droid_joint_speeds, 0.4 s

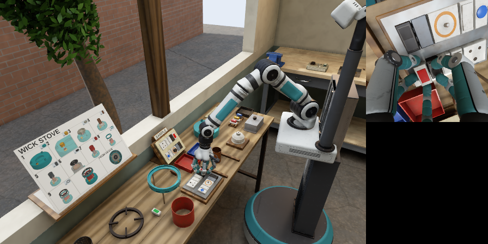R joints -38 40 97 12 35 22, 515 390 57, 4 18 -98, 99 11 6, 45, tips 0 -33 147, 25 -8 144, 15 20 143, -19 26 146, -26 -9 144. Torso joints 664. Base. Camera 156 1370 1056, 36 -76 -54, -92 -39 -5

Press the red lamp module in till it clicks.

[-0.01, -0.05, -0.05, -0.11, 0.16, 0.11, 0.73, 0.000, 0.013, 0.000, -0.003, 0.002, 0.004, -0.002, -0.002, 0.006, 0.005, -0.008, 0.003, 0.001, 0.002, 0.006, 0.000, 0.000, 0.000, 0.000]
